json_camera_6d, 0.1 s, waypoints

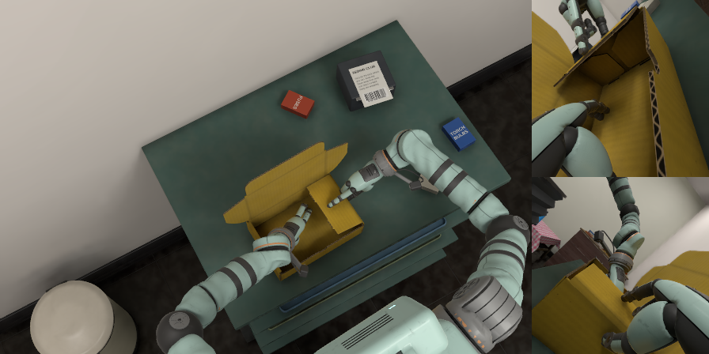R 191 51 1712, -39 52 76, -81 19 -55, 22, tips 13 29 105, 18 91 103, 5 34 54. L 75 146 1756, 6 34 94, -42 86 -29, 81, tips 13 31 89, 18 -110 90, 3 -111 90. Base. Camera 2469, -5 -36 -93
{"right": {"position": [0.191, 0.051, 1.712], "rotation": [0.432, 0.831, -0.350, -0.814, 0.193, -0.547], "gripper": 0.022, "thumb": [0.013, 0.029, 0.105], "index": [0.018, 0.091, 0.103], "middle": [0.005, 0.034, 0.054]}, "left": {"position": [0.075, 0.146, 1.756], "rotation": [0.906, 0.378, -0.190, -0.420, 0.861, -0.288], "gripper": 0.081, "thumb": [0.013, 0.031, 0.089], "index": [0.018, -0.110, 0.090], "middle": [0.003, -0.111, 0.090]}, "base": [0.000, 0.000, 0.000]}

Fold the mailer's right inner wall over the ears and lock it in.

{"right": {"position": [0.191, 0.057, 1.721], "rotation": [0.432, 0.833, -0.345, -0.862, 0.269, -0.430], "gripper": 0.024, "thumb": [0.013, 0.029, 0.104], "index": [0.020, 0.100, 0.099], "middle": [0.005, 0.034, 0.054]}, "left": {"position": [0.075, 0.153, 1.765], "rotation": [0.907, 0.373, -0.196, -0.418, 0.856, -0.306], "gripper": 0.081, "thumb": [0.015, 0.025, 0.095], "index": [0.018, -0.110, 0.090], "middle": [0.003, -0.093, 0.098]}, "base": [0.000, 0.000, 0.000]}
